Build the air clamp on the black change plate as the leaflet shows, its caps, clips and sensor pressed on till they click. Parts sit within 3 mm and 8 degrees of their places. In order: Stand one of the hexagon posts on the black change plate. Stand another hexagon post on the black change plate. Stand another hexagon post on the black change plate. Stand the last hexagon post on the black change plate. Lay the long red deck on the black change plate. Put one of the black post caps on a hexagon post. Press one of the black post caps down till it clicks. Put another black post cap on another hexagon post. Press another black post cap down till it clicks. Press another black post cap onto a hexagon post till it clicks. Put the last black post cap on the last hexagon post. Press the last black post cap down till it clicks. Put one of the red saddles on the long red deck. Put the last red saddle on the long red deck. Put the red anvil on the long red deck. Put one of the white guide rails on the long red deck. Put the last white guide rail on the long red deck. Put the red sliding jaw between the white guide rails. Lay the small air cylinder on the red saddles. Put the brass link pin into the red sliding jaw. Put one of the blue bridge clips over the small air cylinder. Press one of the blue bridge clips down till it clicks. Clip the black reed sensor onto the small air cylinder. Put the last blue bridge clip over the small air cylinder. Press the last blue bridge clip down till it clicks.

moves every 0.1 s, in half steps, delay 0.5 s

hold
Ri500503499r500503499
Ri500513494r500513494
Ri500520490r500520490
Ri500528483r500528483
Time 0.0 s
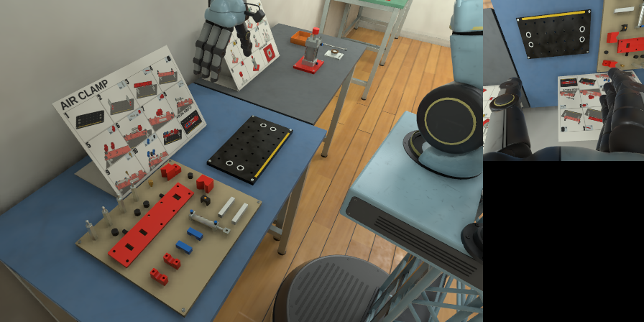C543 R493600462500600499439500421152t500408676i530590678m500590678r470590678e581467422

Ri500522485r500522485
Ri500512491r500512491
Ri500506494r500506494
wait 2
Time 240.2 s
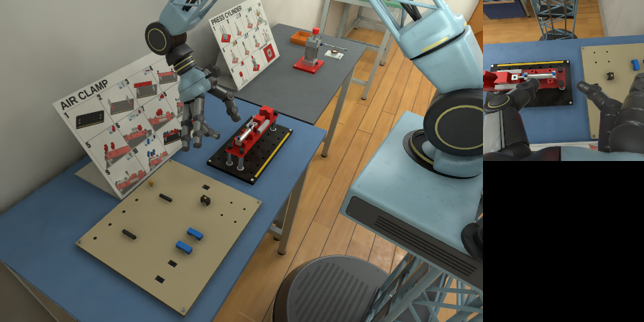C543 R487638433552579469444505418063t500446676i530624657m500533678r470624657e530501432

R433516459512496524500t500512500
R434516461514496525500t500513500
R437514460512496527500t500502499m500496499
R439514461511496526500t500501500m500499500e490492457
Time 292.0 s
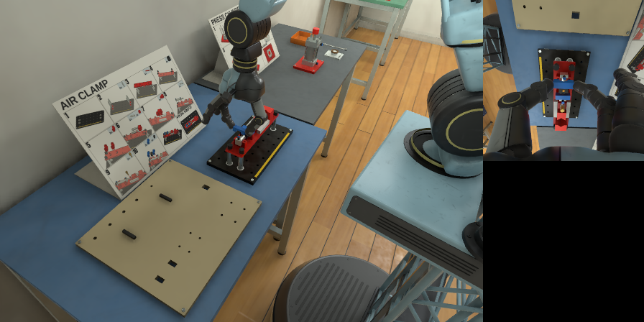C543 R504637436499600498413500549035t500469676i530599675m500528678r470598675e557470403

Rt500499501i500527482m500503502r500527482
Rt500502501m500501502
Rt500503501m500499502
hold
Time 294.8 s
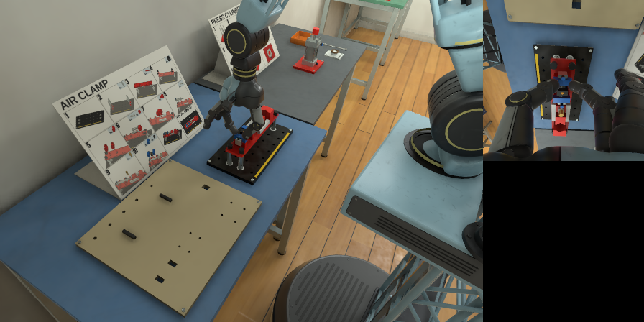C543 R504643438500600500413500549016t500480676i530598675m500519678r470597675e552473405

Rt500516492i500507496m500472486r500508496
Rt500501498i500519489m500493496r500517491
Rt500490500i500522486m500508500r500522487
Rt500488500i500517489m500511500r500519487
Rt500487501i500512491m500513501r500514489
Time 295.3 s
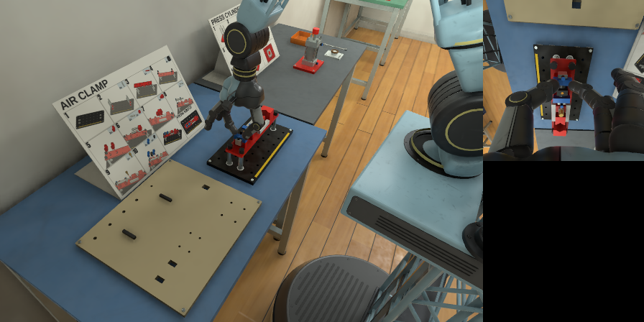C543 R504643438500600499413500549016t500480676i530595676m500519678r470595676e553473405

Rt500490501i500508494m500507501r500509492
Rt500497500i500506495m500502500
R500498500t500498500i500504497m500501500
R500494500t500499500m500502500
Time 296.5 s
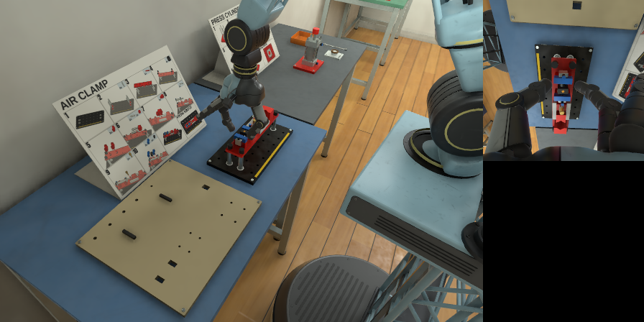C543 R504640438500600499413500549042t500466676i530625657m500532678r470624657e555472404

R440432417m500508500
R449442429
R459454444
R470468460
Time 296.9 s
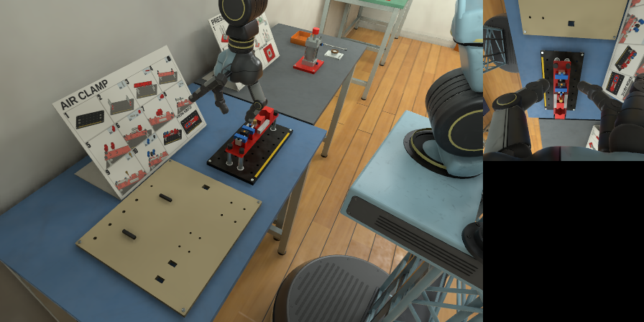C543 R498617429500600500413500549060t500458676i530625657m500541678r470624657e570464393

R479478474
R490490487
hold
hold
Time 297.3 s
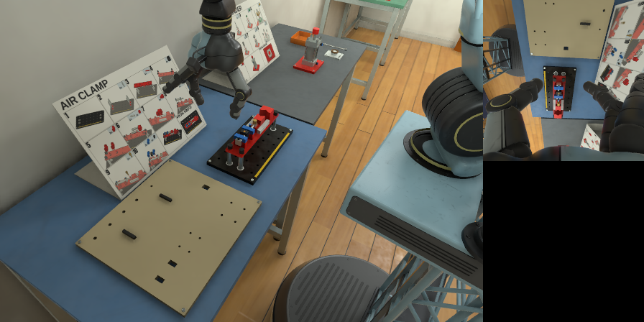C543 R486603412500600500413500549078t500448676i530625657m500550678r470625657e573462387

hold
hold
hold
hold
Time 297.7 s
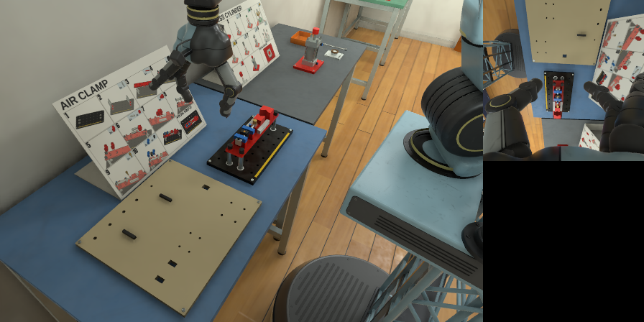C543 R482599407500600500413500549079t500448676i530625657m500550678r470625657e573462386

hold
hold
hold
hold
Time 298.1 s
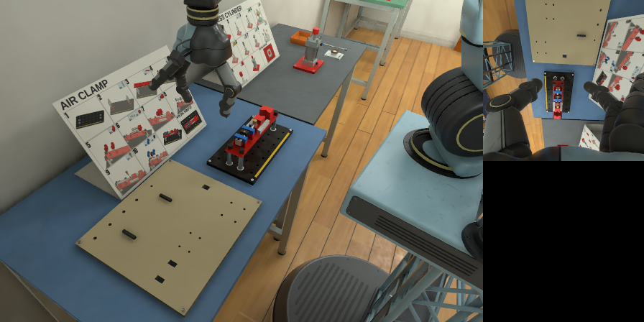C543 R482599407500600499413501549079t500448676i530625657m500550678r470625657e573462386

hold
hold
hold
hold
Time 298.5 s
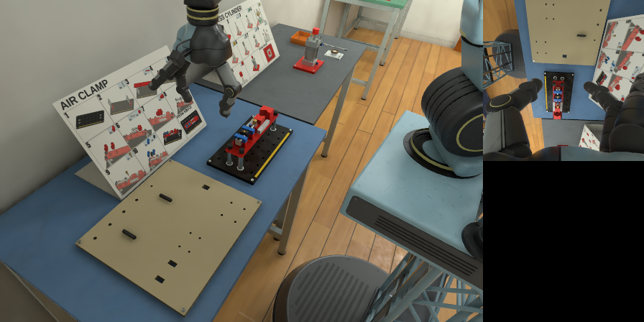C543 R482599407500600499413500549079t500448676i530625657m500550678r470625657e573462386

done
